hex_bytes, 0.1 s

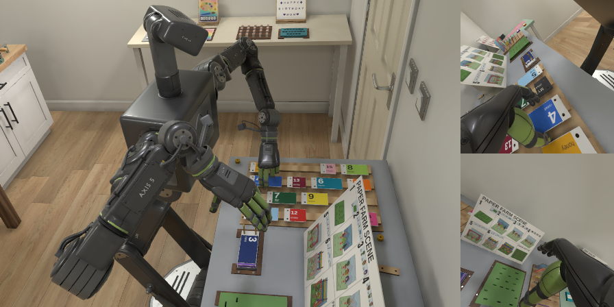R -28 648 602, 0 100 0, 96 0 -30, 96, tips 15 -12 123, 21 106 124, 4 106 125, -13 107 122, -28 104 102. L 53 1034 1133, 0 100 -1, 13 1 99, 65, tips 15 -7 125, 23 -86 125, 6 -87 125, -10 -40 66, -21 -39 59. Base. Camera 1069, -5 63 78, 100 7 0

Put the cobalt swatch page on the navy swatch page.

8008008008008008000008008008008008008008008008008008008008008008007FC7FE832800800800538800800800800800800800800800800800800800800800800800800
